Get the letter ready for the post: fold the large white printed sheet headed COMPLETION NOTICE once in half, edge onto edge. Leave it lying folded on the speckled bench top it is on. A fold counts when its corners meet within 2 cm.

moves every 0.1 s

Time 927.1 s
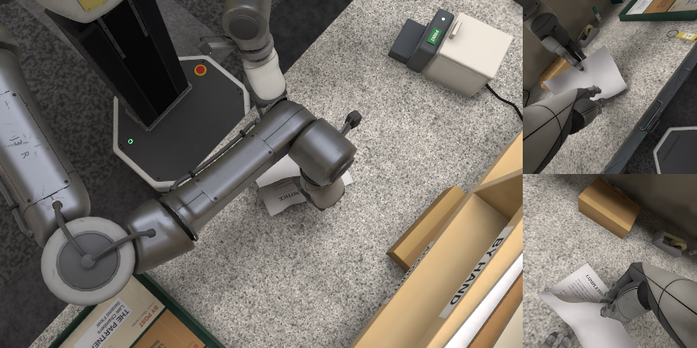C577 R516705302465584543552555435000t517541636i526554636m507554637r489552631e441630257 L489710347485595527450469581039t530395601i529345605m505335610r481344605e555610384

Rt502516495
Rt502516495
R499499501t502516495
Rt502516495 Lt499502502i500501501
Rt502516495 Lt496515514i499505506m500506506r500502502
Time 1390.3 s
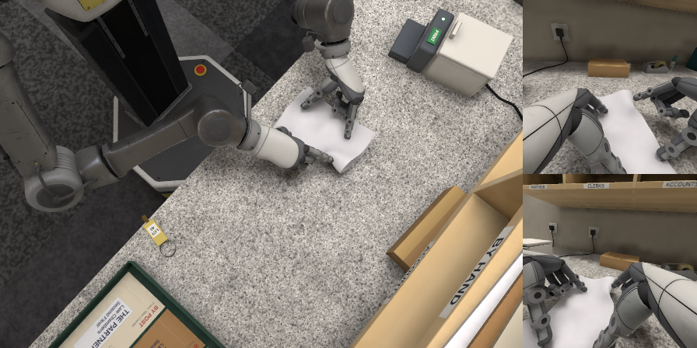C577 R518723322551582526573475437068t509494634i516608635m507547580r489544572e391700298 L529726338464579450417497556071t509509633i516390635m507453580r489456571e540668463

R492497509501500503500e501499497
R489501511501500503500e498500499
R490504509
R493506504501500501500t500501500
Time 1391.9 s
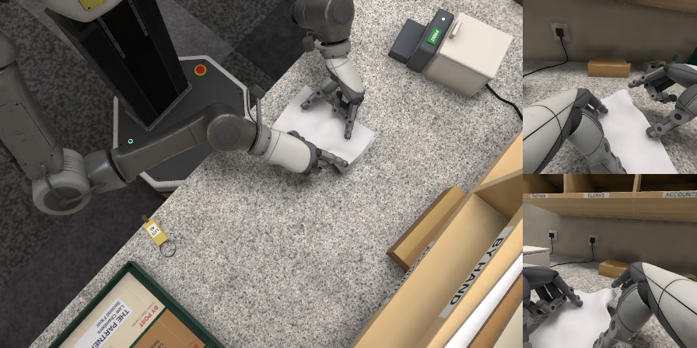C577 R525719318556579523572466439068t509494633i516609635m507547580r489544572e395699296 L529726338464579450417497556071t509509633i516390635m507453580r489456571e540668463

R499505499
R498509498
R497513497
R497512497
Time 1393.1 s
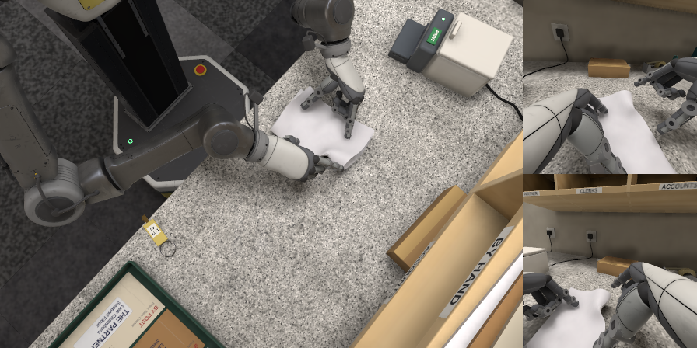C577 R521717315550581531574478437068t509493633i516609635m507547580r489544572e394696290 L529726338464579450417497556071t509509633i516390635m507453580r489456571e540668463

R472501486514499512500 L498490500
R468502485514499511500e481477469 L498490500
R477500490509499507500 L498491500
R491499496503500503500 L499491500e507492497
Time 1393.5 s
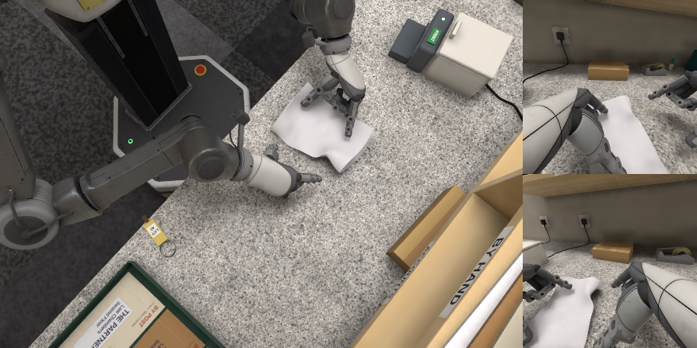C577 R511717310540581544576498435068t509493633i516609635m507547580r489544572e387688279 L529722338464579450417497556071t509509633i516390635m507453580r489456571e542666463

L499491500
L500490500
L499491500
L499490500
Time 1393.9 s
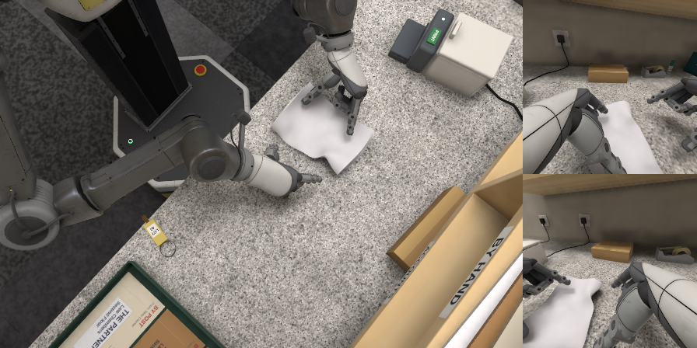C577 R511717310539581544576498435068t509493633i516609635m507547580r489544572e387688279 L529718338464579450417497556071t509509633i516390635m507453580r489456571e544663462

L498490500
L498491500
L499494500
hold
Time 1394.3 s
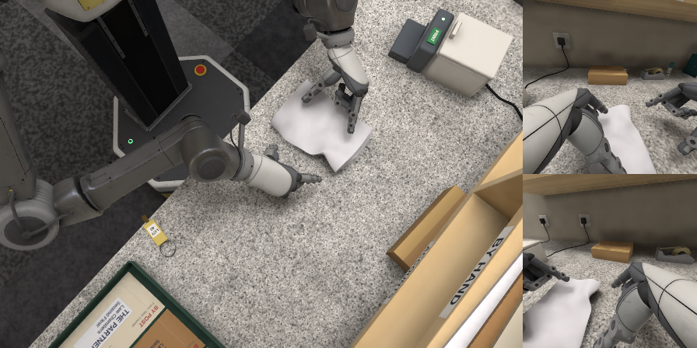C577 R511717310539581544576498435068t509493633i516609635m507547580r489544572e387688279 L529715338464579450417497556071t509509633i516390635m507453580r489456571e545662462

hold
hold
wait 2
R498500500
hold
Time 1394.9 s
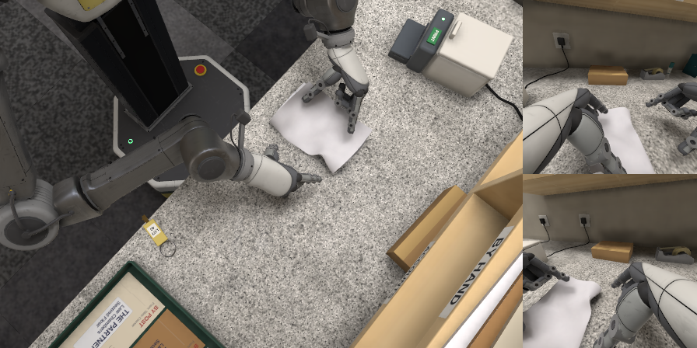C577 R511717310539581544576498435068t509493633i516609635m507547580r489544572e387688279 L529715338464579450417497556071t509509633i516390635m507453580r489456571e545662462

hold
R499499500
hold
L498500501
L496500503
L494501505
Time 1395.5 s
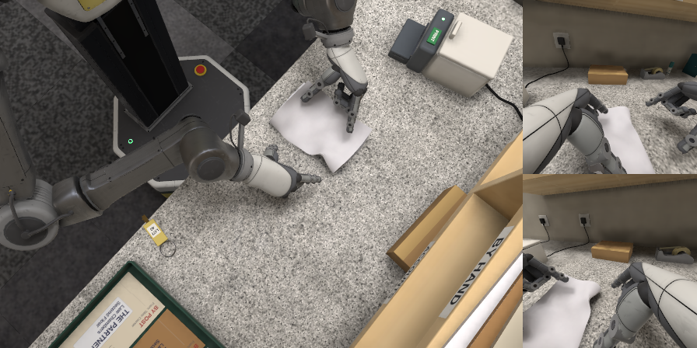C577 R511717310539581544576498435068t509493633i516609635m507547580r489544572e387688279 L528716339464579450417497556071t509509633i516390635m507453580r489456571e545662463

L495502506
L496504505
L497507505
L498509505
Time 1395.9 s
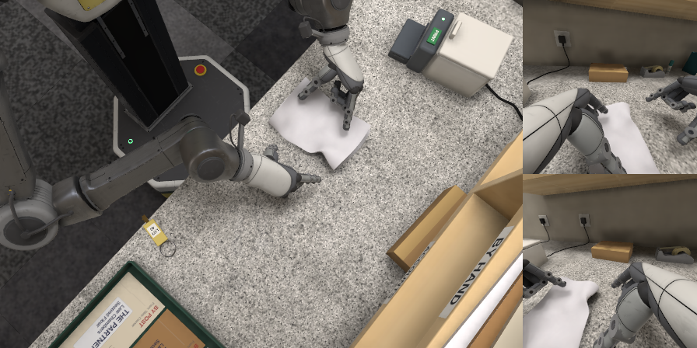C577 R511717310539581544576498435068t509493633i516609635m507547580r489544572e387688279 L527718341464579450417497556071t509509633i516390635m507453580r489456571e543663465

L499510505
L500510505
L500509504
L500508502
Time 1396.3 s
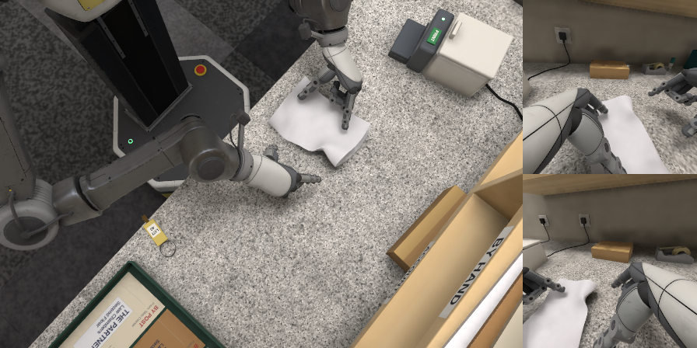C577 R511717310539581544576498435068t509493633i516609635m507547580r489544572e387688279 L527722342464579450417497556071t509509633i516390635m507453580r489456571e541665467

L500508502e499502499
L500508502
L500507502
L500507501
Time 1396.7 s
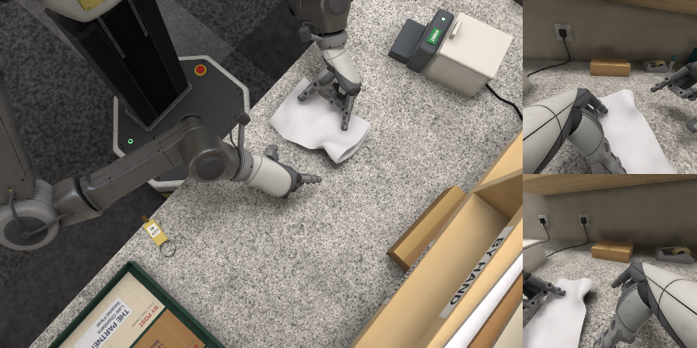C577 R511717310539581544576498435068t509493633i516609635m507547580r489544572e387688279 L528726343464579450417497556071t509509633i516390635m507453580r489456571e540667467

L500504501
hold
hold
hold
R496499512498500503500t501504500
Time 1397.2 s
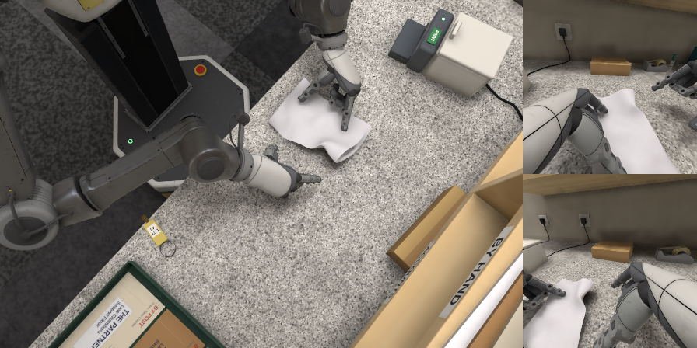C577 R511717310539581544576498435068t509493633i516609635m507547580r489544572e387688279 L528727343464579450417497556071t509509633i516390635m507453580r489456571e539667467

R494499524495500506500t501507500i500496500
R494499529494500507500t502509500i500493500
R495499528494500507500i500491499
R497500524495500506500i500497500
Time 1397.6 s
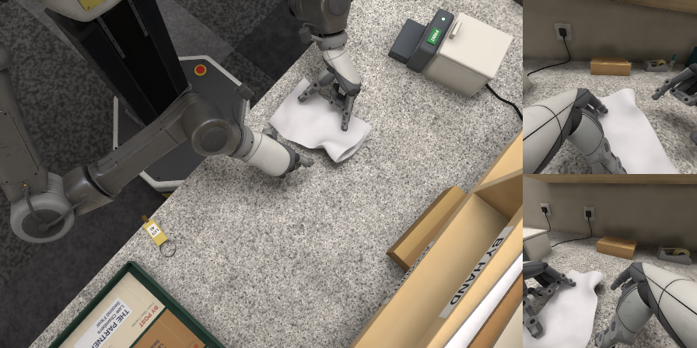C577 R508718320532587537576500435055t511503633i516600635m507547580r489544572e393691283 L528727343464579450417497556071t509509633i516390635m507453580r489456571e539667467

R499502522496500505500t501509501i500496501m500500499r500500499e519504507
R500505520t501503500i500498500m499500500
R500509518t500502500i500498500
R500512514t500505500i500494500m500500499r500500499
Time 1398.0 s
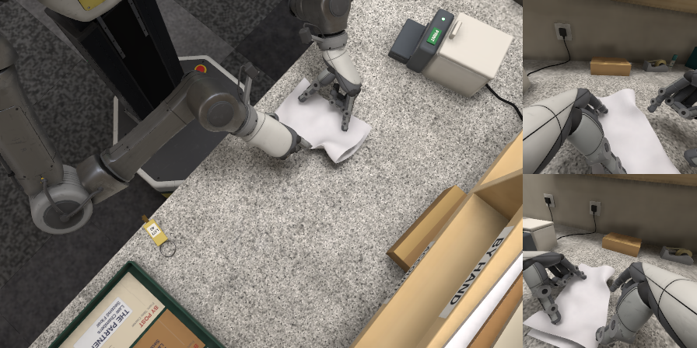C577 R508720329528590534576501435048t512508634i516597636m506547580r489544571e398694287 L528727343464579450417497556071t509509633i516390635m507453580r489456571e539667467

R499513508t500499500i500499500m501500500r500500501
R499513503r500500501
R498513500500500500500m500500501
R498513499
